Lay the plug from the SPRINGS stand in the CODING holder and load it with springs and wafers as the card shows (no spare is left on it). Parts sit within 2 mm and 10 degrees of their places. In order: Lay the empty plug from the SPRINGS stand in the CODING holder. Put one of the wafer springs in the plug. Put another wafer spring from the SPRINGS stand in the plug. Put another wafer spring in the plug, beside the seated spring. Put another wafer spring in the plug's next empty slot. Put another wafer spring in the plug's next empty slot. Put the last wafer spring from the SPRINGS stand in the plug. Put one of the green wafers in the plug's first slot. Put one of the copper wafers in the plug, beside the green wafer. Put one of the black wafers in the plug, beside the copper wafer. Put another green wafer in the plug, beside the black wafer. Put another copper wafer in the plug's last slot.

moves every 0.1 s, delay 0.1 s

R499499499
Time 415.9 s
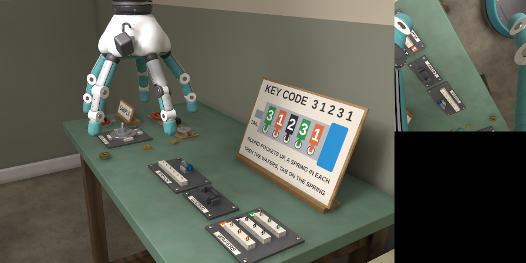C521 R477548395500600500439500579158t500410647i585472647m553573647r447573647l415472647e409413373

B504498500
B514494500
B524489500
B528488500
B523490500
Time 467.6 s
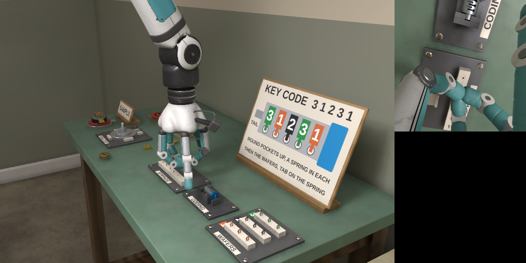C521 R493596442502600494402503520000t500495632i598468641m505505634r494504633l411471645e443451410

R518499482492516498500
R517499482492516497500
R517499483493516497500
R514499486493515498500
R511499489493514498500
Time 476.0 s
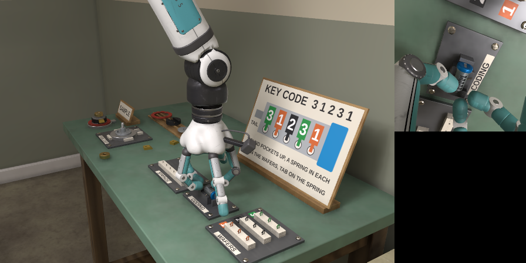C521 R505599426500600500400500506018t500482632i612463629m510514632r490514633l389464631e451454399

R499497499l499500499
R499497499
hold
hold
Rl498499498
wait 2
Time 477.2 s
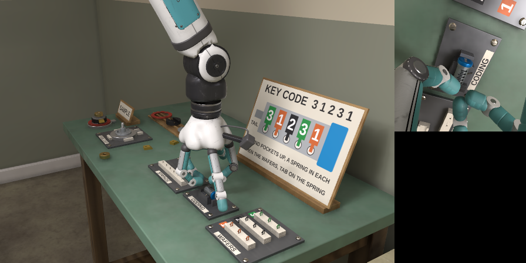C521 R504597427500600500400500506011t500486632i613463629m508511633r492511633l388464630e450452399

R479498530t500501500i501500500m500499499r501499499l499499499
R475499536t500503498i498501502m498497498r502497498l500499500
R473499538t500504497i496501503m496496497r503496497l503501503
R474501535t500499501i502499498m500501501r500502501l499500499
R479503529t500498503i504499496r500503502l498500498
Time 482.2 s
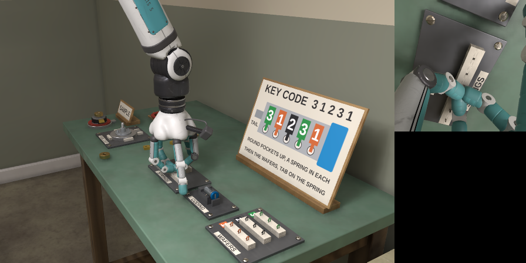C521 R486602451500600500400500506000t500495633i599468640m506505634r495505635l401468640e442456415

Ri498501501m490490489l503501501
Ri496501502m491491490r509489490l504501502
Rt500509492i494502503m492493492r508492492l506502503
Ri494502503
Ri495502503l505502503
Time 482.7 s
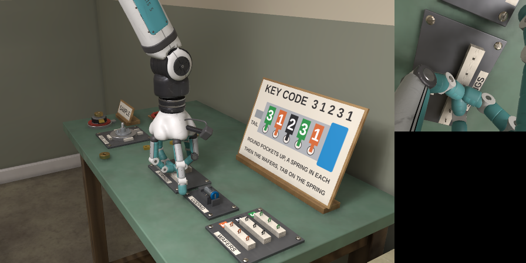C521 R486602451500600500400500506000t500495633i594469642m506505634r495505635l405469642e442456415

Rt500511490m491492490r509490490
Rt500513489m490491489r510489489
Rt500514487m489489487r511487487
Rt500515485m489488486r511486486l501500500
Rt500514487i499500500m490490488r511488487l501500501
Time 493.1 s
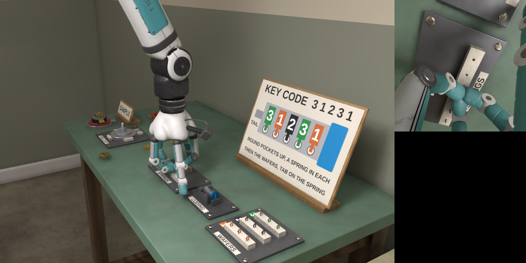C521 R486603451500600500400500506000t500495632i600468640m506505633r495504633l405469643e442456415

Rl500500499
Rl499499499
Rl499500499
Rl503501501
Rl503501501
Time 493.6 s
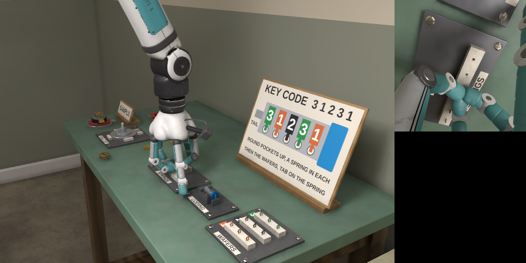C521 R486603451500600500400500506000t500495632i600468640m506505634r495504633l405469643e442456415

Rl503501501
Rl503501501
hold
hold
hold
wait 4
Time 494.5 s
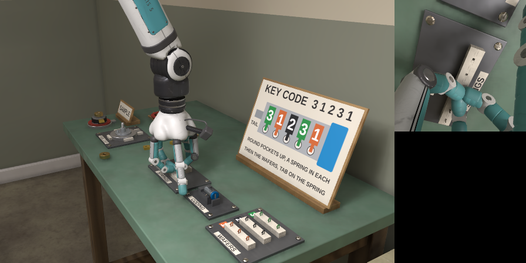C521 R486603451500600500400500506000t500495632i600468640m506505634r495504633l411471645e442456415

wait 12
R500498498
hold
R499497499
R499496499
R500495499
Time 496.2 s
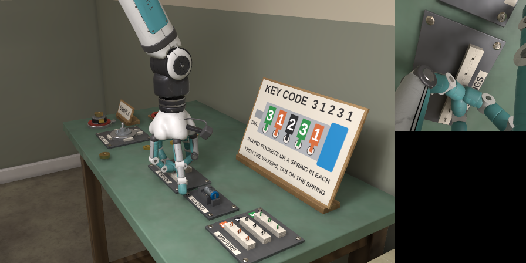C521 R486602451500600500400500506000t500495632i600468640m506505634r495504633l411471645e442455415

R500494499
R500493499
R502490497500502500500
R505488493499504499500
R511489487497506499500
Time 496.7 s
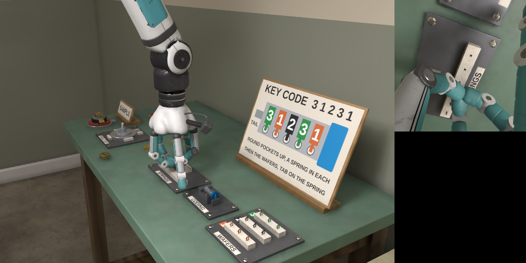C521 R487598451500600499400500508000t500495632i600468640m506505634r495504633l411471645e441453414

R516492482496509499500
R519495479495512498500
R519497479494513498500
R518499479493514498500
R519499479492515498500
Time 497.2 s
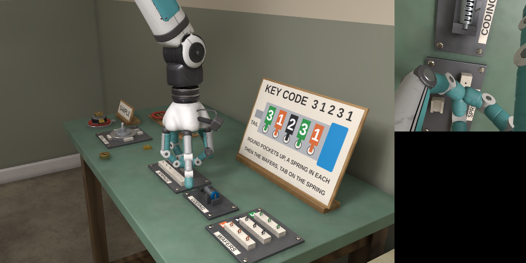C521 R496595441502600490404504527000t500495632i600468640m506505634r495504633l411471645e443452410

R519499479492516497500
R519499479492516497500
R516500482493515498500
R513499486493514498500
R509499489494512498500
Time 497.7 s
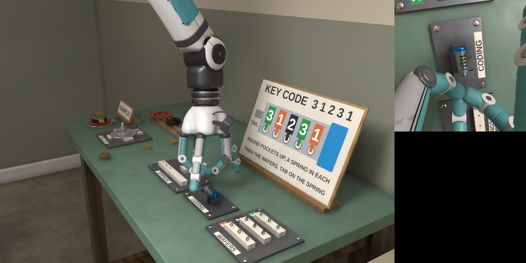C521 R505595431501597476416513553000t500495632i600468640m506505634r495504633l411471645e448458408

R506499492495510498500
R504500494496508499500
R503499496498505499500
hold
hold
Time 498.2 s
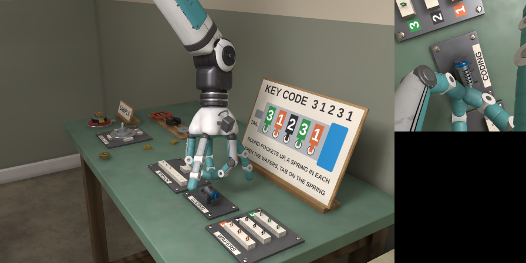C521 R508595427499595469425520563000t500495632i600468640m506505634r495504633l411471645e449462408

hold
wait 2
R499500498501498500500
R498500498502496500500
R497499497503493501500
R497499497504490502500
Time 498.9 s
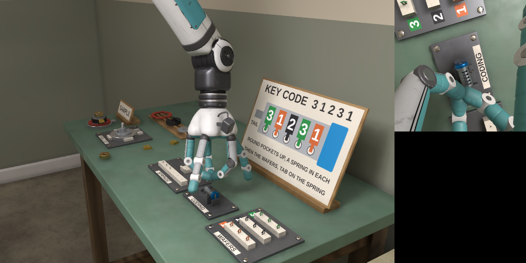C521 R508596427500596471423518560000t500495632i600468640m506505634r495504633l411471645e449461408

R496499496506488502500
R495500495507486502500
R495500495508484502500
R495500496508484502500
R496500496508484502500
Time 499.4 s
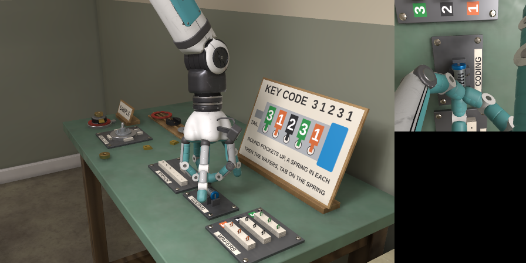C521 R506596425502598483409509540000t500495632i600468640m506505634r495504633l411471645e449456404

R497501496508483502500
R498501497507484502500
R499501498506486502500
R499501498506489502500
R499501498505491502500
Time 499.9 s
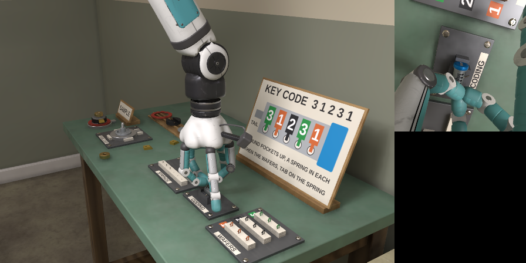C521 R505597425501600496401502514000t500495632i600468640m506505634r495504633l411471645e450452400

R499500499503494501500
R499500499
R499500499
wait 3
R500500499
R501501499
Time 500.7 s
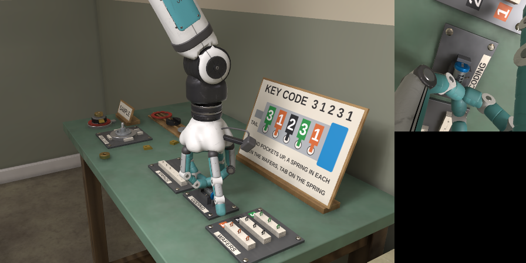C521 R505598425500600500400500507000t500495632i600468640m506505634r495504633l411471645e451452398

hold
R500501499
hold
hold
R500500500
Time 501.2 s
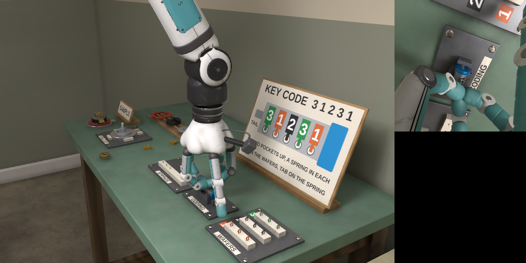C521 R505599425500600500400500507000t500495632i600468640m506505634r495504633l411471645e451453398

hold
hold
hold
hold
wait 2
R499500500
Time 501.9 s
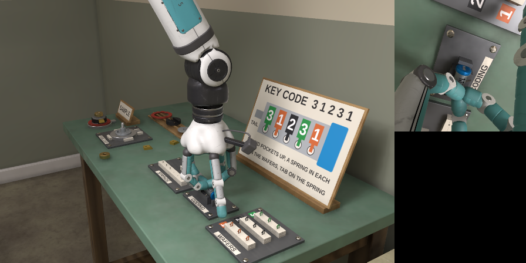C521 R505599425500600500400500507000t500495632i600468640m506505634r495504633l411471645e451454398

hold
hold
hold
R499499500
hold
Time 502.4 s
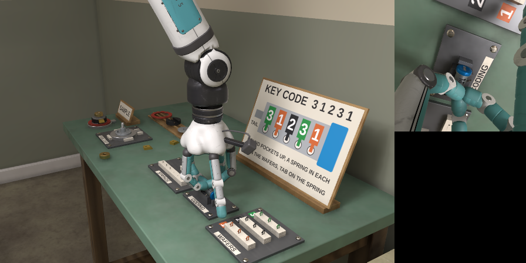C521 R505599425500600500400500507000t500495632i600468640m506505634r495504633l411471645e451454399

hold
R500499499
hold
R501499498
R501500498
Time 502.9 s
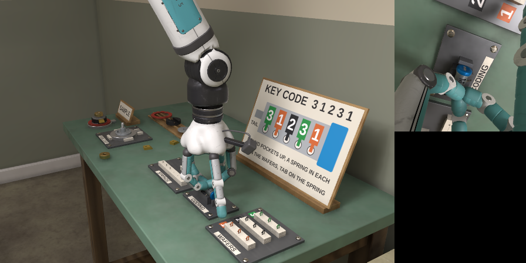C521 R505599425500600500400500507000t500495632i600468640m506505634r495504633l411471645e451454399

hold
hold
hold
Rt500509492i504498496m492492492r507492493l488496494
Rt500499500i505498496m498500499r501500500l484495491
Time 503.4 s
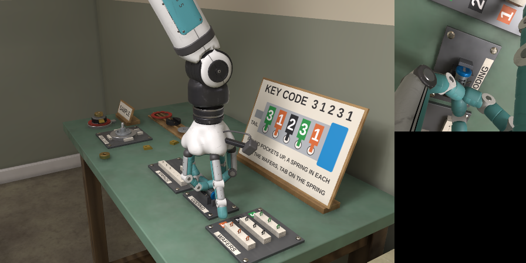C521 R505599425500600500400500507000t500495632i600468640m506505634r495504633l411471645e451454398

Rt500496500i510496491m500503499r499503499l487496492
Rt500493500i511496491m502505499r498506499l488496491
Rt500491500m503507499r497508499l490497492
Rt500491500i505498495m503506499r497507500l492497493
Ri504499496r497505500
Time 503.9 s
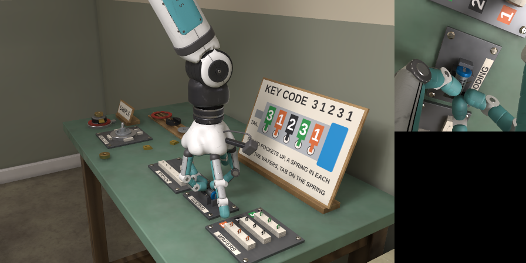C521 R505599425500600500400500507011t500487633i610464632m509511633r492510633l390465632e451454398

Rl498499498
hold
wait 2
R499498499
R499497499
R500496499
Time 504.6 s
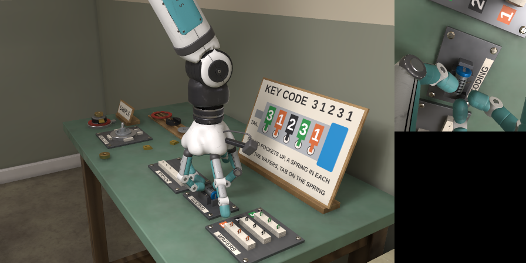C521 R505599425500600500400500507018t500483633i612464629m510514632r490514633l387463629e451454398

hold
hold
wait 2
R499496500t500504500m498498500r502497500
R497494502t500505500m497496500r503496500
R494495508t500505500r503496500
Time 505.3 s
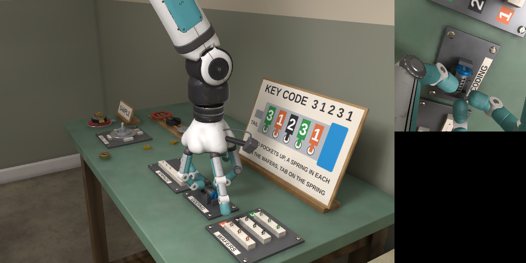C521 R505598425500600500400500507018t500483633i612464629m510513632r490514633l387463629e451453398

R489497515t500504497i499500501m497497497r503497497l502500502
R481498526t500501500i501500500m499499500r501499500l499500500
R475498535
R471499541
R471499542
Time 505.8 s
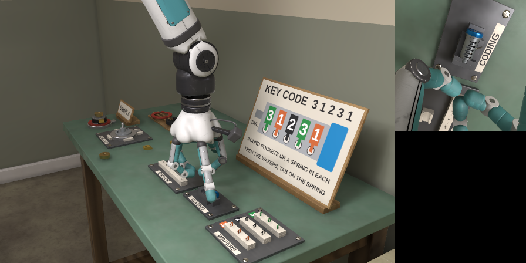C521 R498596436500600500400500507008t500488632i613463629m507510632r493510632l387463629e447451405

R472501540i501499499
R475503535
R482506524
R491508512i501500499
R497508504
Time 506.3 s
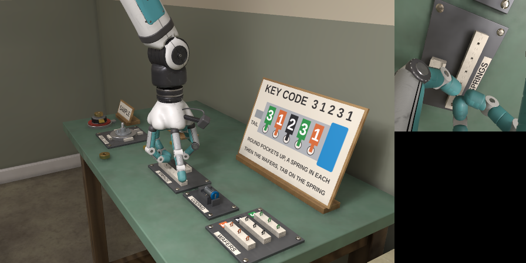C521 R484598456501600499400501507009t500488633i613463629m507510633r493510633l388464630e439453416

R499506500
R499503499
hold
hold
hold
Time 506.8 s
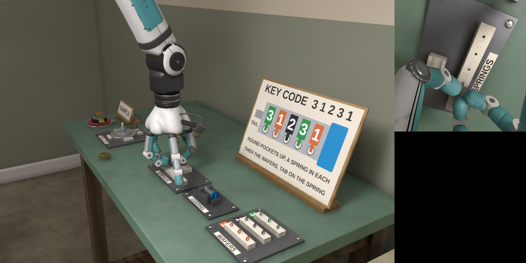C521 R483601457500600500400500507009t500488633i613463629m507510633r493510633l388464630e439455417

R501501496
R501503495
R501504495
R500503497
hold
R500500499
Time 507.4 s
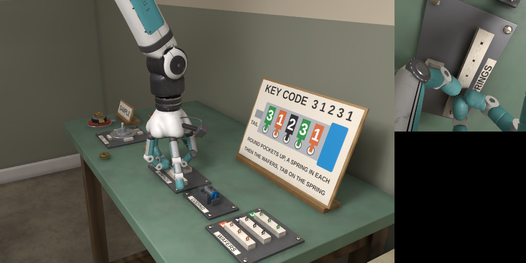C521 R484603456500600500400500507009t500488633i613463629m507510633r493510633l388464630e440456417

hold
hold
hold
hold
R499499498
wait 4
R500499500
hold
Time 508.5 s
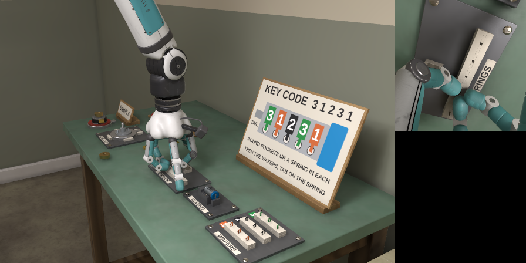C521 R484603455500600500400500507009t500488633i613463629m507510633r493510633l388464630e440456417

hold
hold
hold
R499499498
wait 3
Rt500504500m498497500r502497500
Rt500505500m497496500r503496500
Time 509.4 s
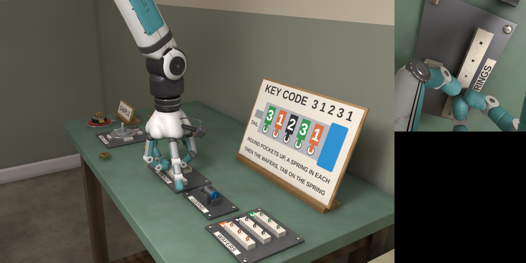C521 R484603455500600500400500507009t500488633i613463629m507510633r493510633l388464630e440456417

Rt500505500m497496500r503496500
Rt500505500m496495501r505495501
Rt500502498i499500501m497498497r503498497l499500499
Rt500508493i496501503m493493492r507493492l501500501
Rt500510492i494502505m492492491r508492491l506502505
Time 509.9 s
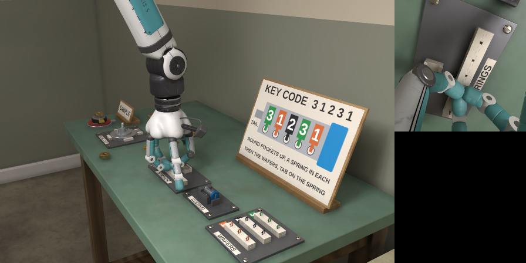C521 R484603456500600500400500507000t500494633i613463629m507505635r494506635l388464630e440456417

Rt500515487i494502505m488488486r511488486l506502505
R500498499t500517484i494502505m486486484r513486484l507502506
Ri494502505l506502505
Rt500514487i494502505m489489487r511488487l506502505
R499498499t500512489i494502504m490490489r510490489
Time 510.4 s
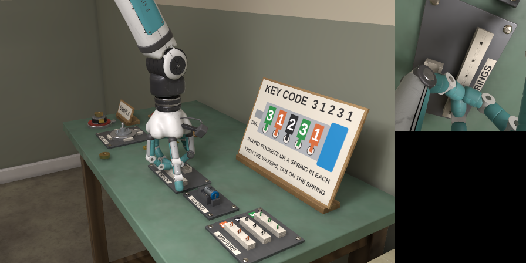C521 R484603456500600500400500507000t500495632i605466636m506504633r494505633l396466637e440456417

Ri494502504
R499498499i494502504
Ri494502504
hold
Ri498501501
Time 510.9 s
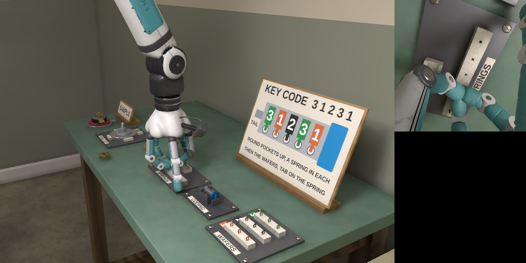C521 R483603456500600500400500507000t500495632i596469642m506504633r494505633l400468640e440456417

hold
hold
Ri499500500
Ri498500501
Ri498501501
Ri497501501
Ri498501501
Ri498501501
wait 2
Ri499500500
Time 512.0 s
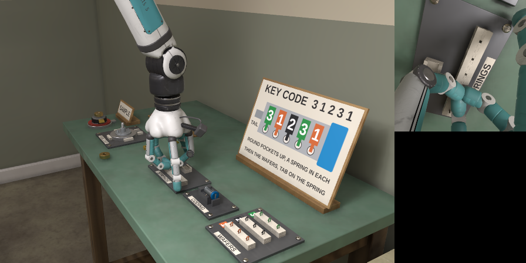C521 R483603456500600500400500507000t500495632i589471645m506504633r494505633l400468640e440456417

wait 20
R500498499
hold
R500497499
R500496499
R500495499
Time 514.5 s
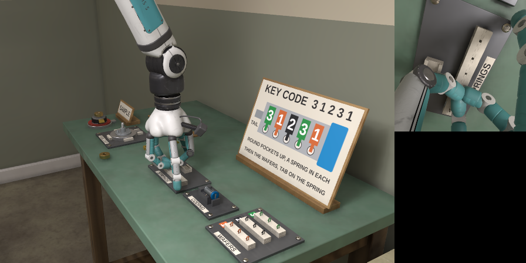C521 R483602456500600500400500507000t500495632i589471645m506504633r494505633l400468640e440456417

R499493498
R500491498
R504488494500501500500
R509487489499503500500
R514490482497506499500
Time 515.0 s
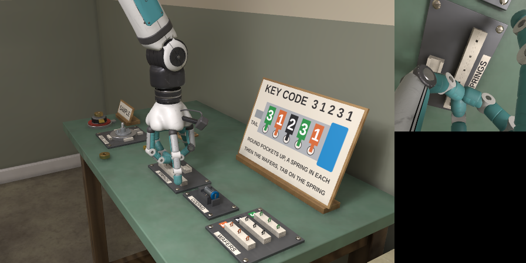C521 R485598454500600500400500508000t500495632i589471645m506504633r494505633l400468640e439453416

R518494478495509499500
R520497476495512499500
R520498476494513498500
R520499476493515497500
R520499477492516497500t500513488m489489488r511489488
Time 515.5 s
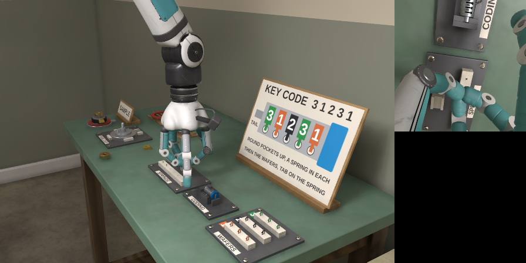C521 R495595443502599490404504527000t500495632i589471645m506504633r494505633l400468640e443452411

R520500476492516498500t500513489m490490489r510490489
R520499476492515498500
R518499478493515497500
R515499482494514497500
R511500486494512498500
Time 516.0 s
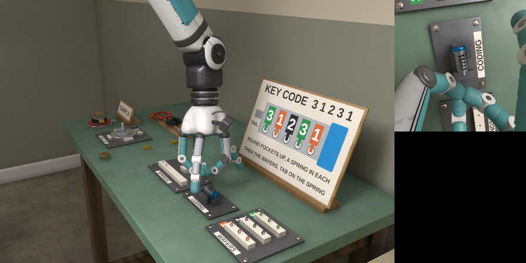C521 R505595430501597476416514553000t500495632i589471645m506504633r494505633l400468640e447458408

R508499490495510499500
R505499493496507499500
R504499495497505499500
hold
hold
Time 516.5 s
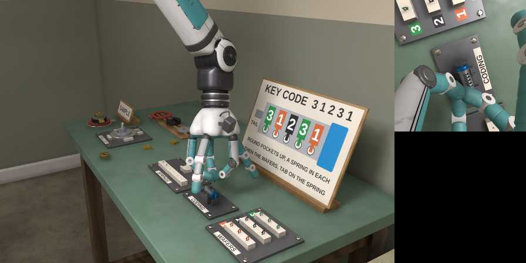C521 R509595426499595469425520563000t500495632i589471645m506504633r494505633l400468640e450462408

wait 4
R499499500
hold
R499499499
hold
hold
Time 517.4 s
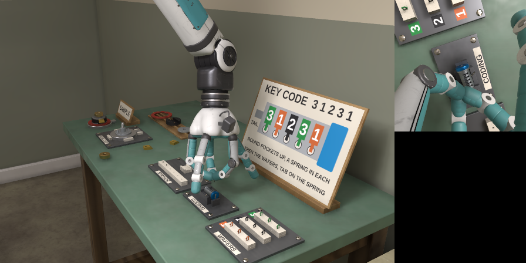C521 R509595426499595469425520563000t500495632i589471645m506504633r494505633l400468640e450462408

R499500498501498500500
R498500498502496500500
R497499497504493501500
R496499497505490501500
R496499496506488502500
R495500496507486502500
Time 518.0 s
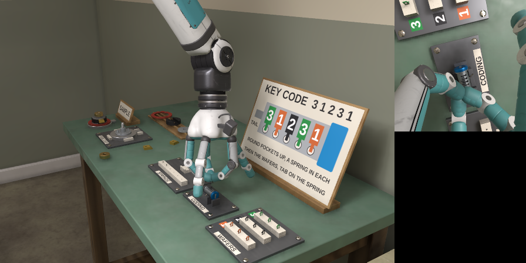C521 R508596426501596473419516556000t500495632i589471645m506504633r494505633l400468640e449459406

R496500496508484502500t500513488m489489488r511489488
R496500495508483503500t500515486m488488486r512487486
R496500496508484503500t500516484m487487484r512486484
R497501497508484502500t500517483m487486484r513486483
R498501497507485502500
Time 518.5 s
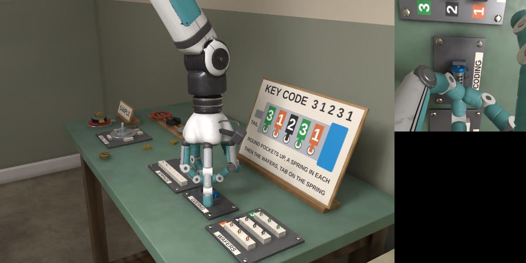C521 R506596424502599488405506532000t500495632i589471645m506504633r494505634l400468640e449454402

R498501498506486502500
R499501498506488502500m487486483
R499501498505491501500t500516484m488487485r512486484
R499500499503494501500t500514486i499500500m489488486r511488486
R499500499t500512488m490490488r510489488
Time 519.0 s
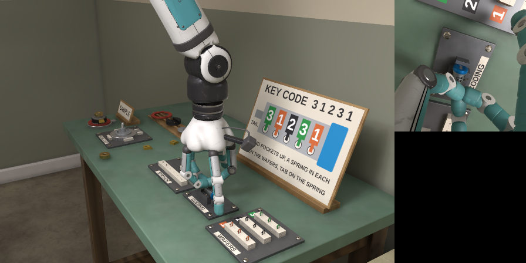C521 R505597424500600499400501509000t500495632i589471645m506504633r494505634l400468640e451452398

hold
Ri501500500
hold
hold
R499499500498500500500
R499498500494500500500
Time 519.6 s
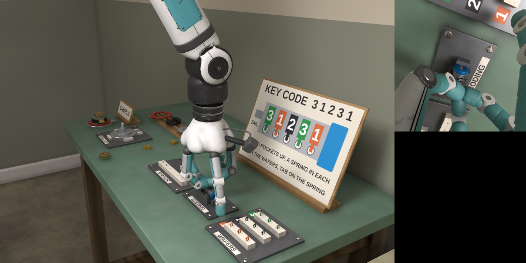C521 R505598424500600500400500507000t500495632i589471645m506504633r494505634l400468640e451453398

R499498500491500500500
R500498501489500500500
R500498500490500500500
R499498500493499500500
R499498499496500500500
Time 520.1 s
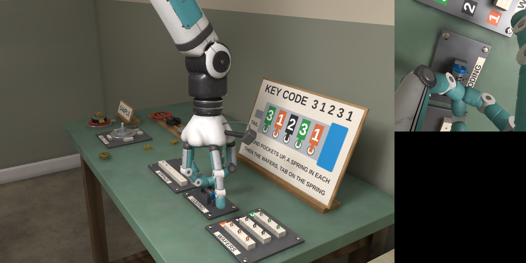C521 R505597424499599485400501507000t500495632i589471645m506504633r494505634l400468640e450455403

hold
R500499499500500500500
hold
hold
R499500499503500500500
R500501499506500500500
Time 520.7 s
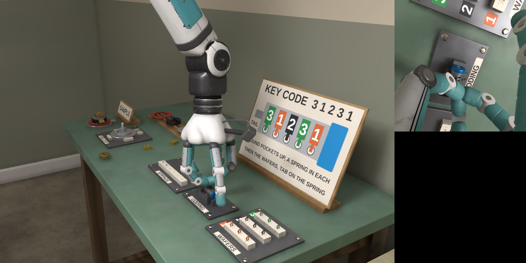C521 R505597424499598481400501506000t500495632i589471645m506504633r494505634l400468640e450456404

R500500498509500500500
R500500497511500500500
R500501497510500499500
R501501498508500499500
hold
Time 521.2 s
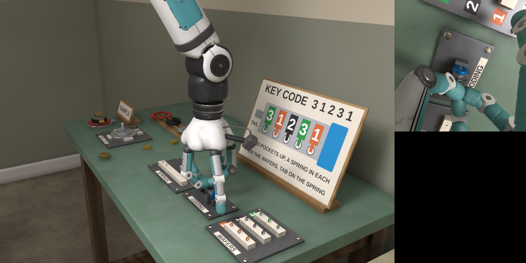C521 R505598424500600496400500506000t500495632i589471645m506504633r494505634l400468640e451453399

R500499499
hold
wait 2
R499500499
R499501499
hold
